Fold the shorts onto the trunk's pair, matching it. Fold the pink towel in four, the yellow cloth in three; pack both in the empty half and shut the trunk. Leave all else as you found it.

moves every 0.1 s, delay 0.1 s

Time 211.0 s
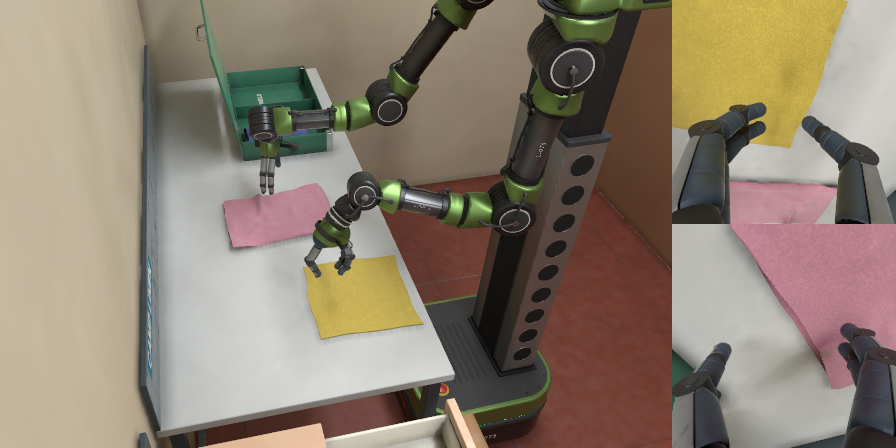C540 R454772629500600499484499401121t500431646i512569647m488569646e536708626 L497765521494600498408494462039t500529646i512472647m488472647e602721527

B499492500
L501499500 B499491500
B499490500
B500490500
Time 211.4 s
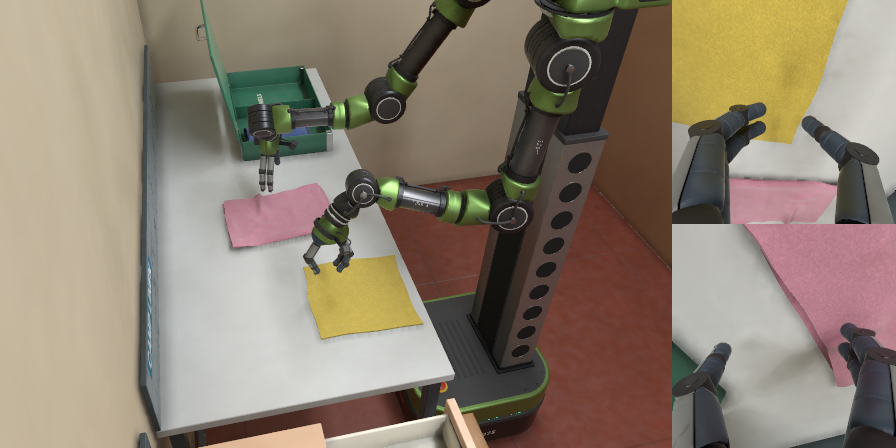C540 R453772632500600500484500401121t500431646i512569647m488569646e535708629 L496766524494600498408494462039t500529646i512472647m488472647e602721530

B500489500
B499489500
B499489500
B499489500
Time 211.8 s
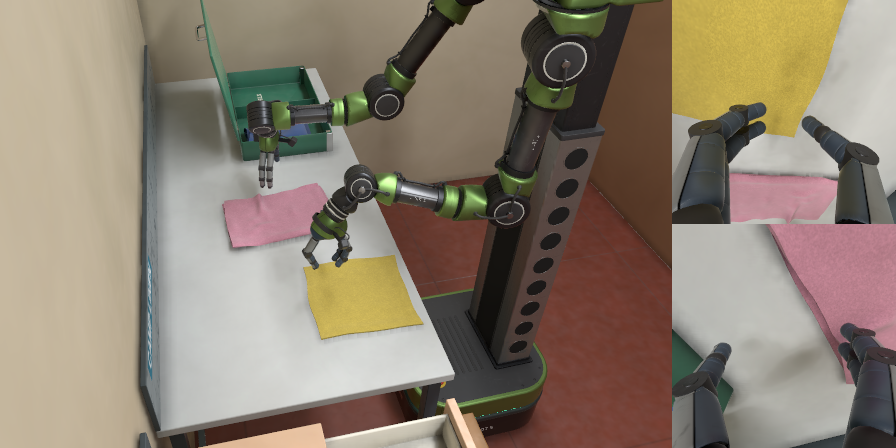C540 R452772636500600499484500401121t500431646i512569647m488569646e534708634 L495766528494600498408494462039t500529646i512472647m488472647e601721535

B499488500
B499489500
B500489500
B500490500
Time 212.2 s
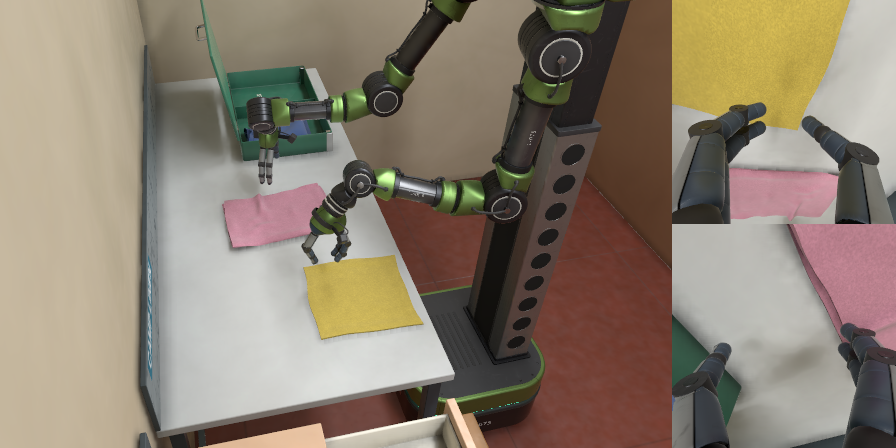C540 R452772640500600499484499401121t500431646i512569647m488569646e534708638 L495765532494600498408494462039t500529646i512472647m488472647e600721539

B499490500
B499491500
B499491500
B499492500
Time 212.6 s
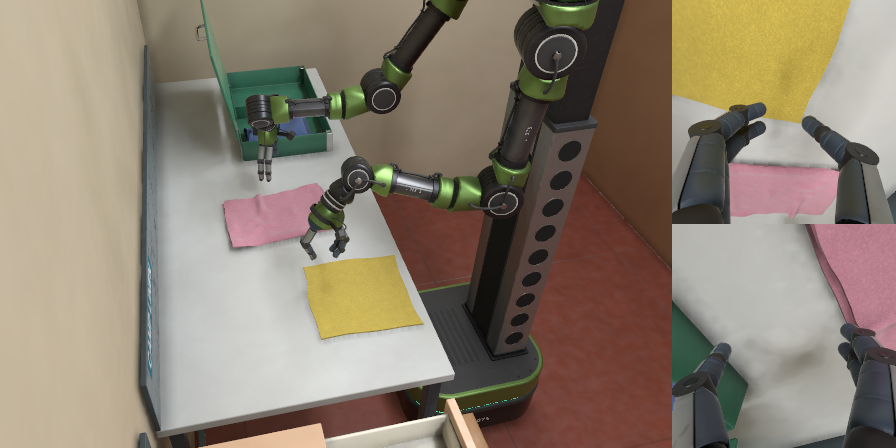C540 R451772645500600499484499401121t500431646i512569647m488569646e533708642 L494766537494600498408494462039t500529646i512472647m488472647e599721543

B499492500
B500493500
B500494500
B500496500
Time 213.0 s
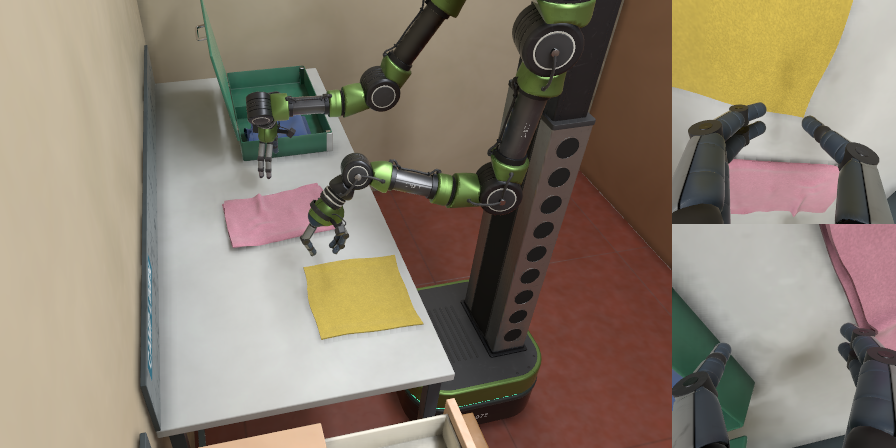C540 R450772648500600499484499401121t500431646i512569647m488569646e533708645 L494765540494600498408494462039t500529646i512472647m488472647e599721546

B500497500
hold
B500499500
hold
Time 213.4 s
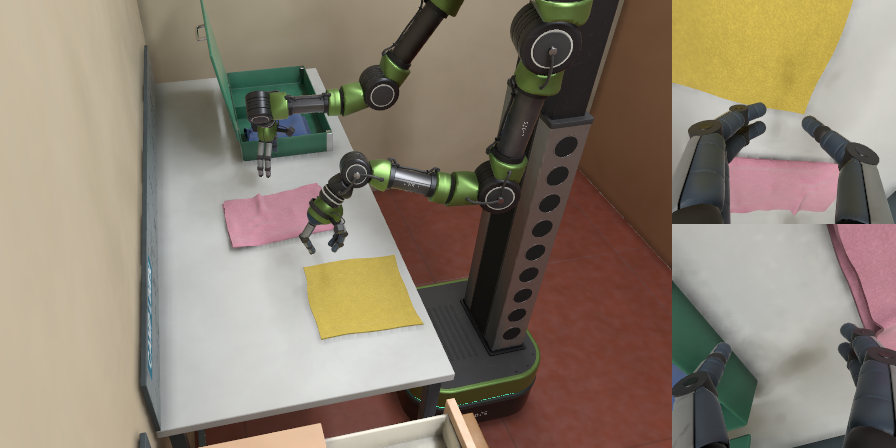C540 R450772650500600499484499401121t500431646i512569647m488569646e532708647 L493765542494600498408494462039t500529646i512472647m488472647e598721548

hold
B500499500
hold
B500498500
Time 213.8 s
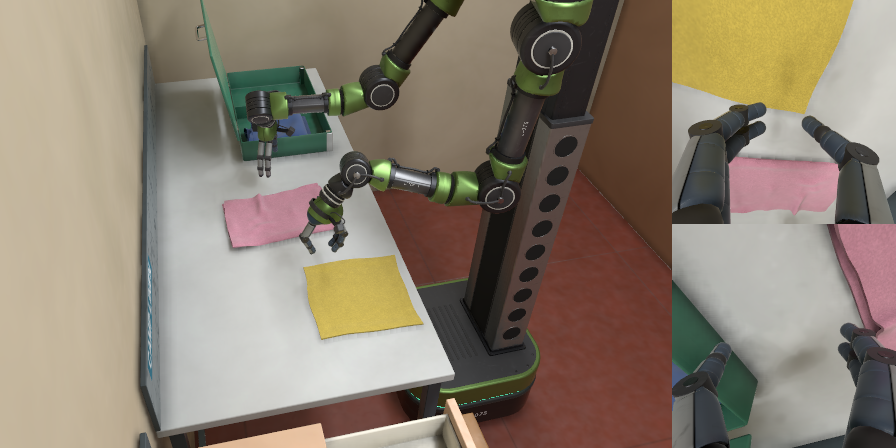C540 R450772650500600499484500401121t500431646i512569647m488569646e532708647 L493766542494600498408494462039t500529646i512472647m488472647e598721548

B500498500
B499497500
B499497500
B500497500
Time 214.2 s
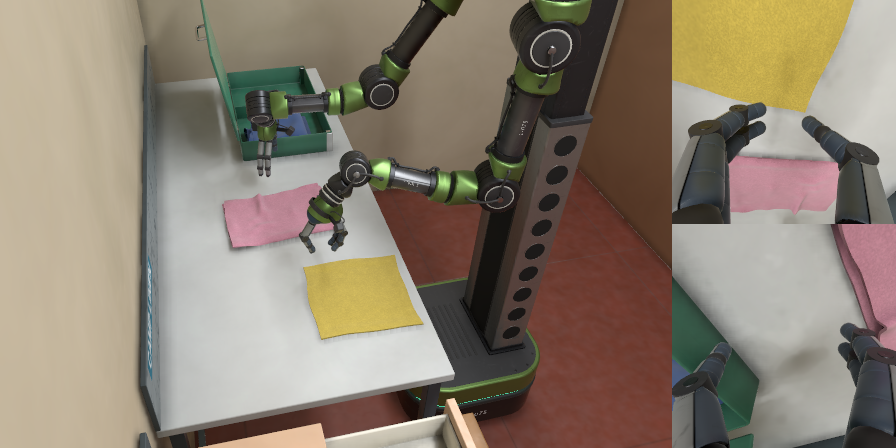C540 R450772651500600499484500401121t500431646i512569647m488569646e532708648 L493766543494600498408494462039t500529646i512472647m488472647e598721549

B500497500
B500497500
B500496500
B500496500
